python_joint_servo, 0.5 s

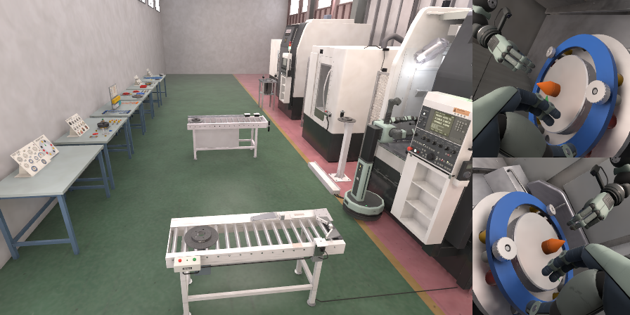R joints 99 4 41 13 -3 -77 -91, 687 -96 1139, 19 9 -98, 0 100 9, 35, tips 13 16 104, 20 62 105, 5 65 105, -8 34 55. L joints 102 8 43 17 11 -78 -105, 685 136 1139, 19 -7 -98, -1 100 -8, 34, tips 13 -16 104, 20 -62 105, 5 -63 105, -8 -34 55. Torso joints 828. Base. Camera -2224 -3009 2307, 12 90 -41, 99 -13 1
right.servo_j([1.733, 0.076, 0.722, 0.234, -0.060, -1.350, -1.580])
right.gripper.move(0.035)
right.move_thumb(0.013, 0.016, 0.104)
right.move_index(0.020, 0.062, 0.105)
right.move_middle(0.005, 0.065, 0.105)
right.move_ring(-0.008, 0.034, 0.055)
left.servo_j([1.778, 0.141, 0.757, 0.297, 0.200, -1.354, -1.838])
left.gripper.move(0.034)
left.move_thumb(0.013, -0.016, 0.104)
left.move_index(0.020, -0.062, 0.105)
left.move_middle(0.005, -0.063, 0.105)
left.move_ring(-0.008, -0.034, 0.055)
torso.move(0.828)
base.move(0.000, 0.000, 0.000)

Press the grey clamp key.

right.servo_j([1.735, 0.072, 0.725, 0.219, -0.048, -1.365, -1.586])
right.gripper.move(0.033)
right.move_middle(0.005, 0.062, 0.105)
left.servo_j([1.781, 0.138, 0.754, 0.289, 0.196, -1.363, -1.831])
left.move_index(0.019, -0.062, 0.105)
torso.move(0.827)
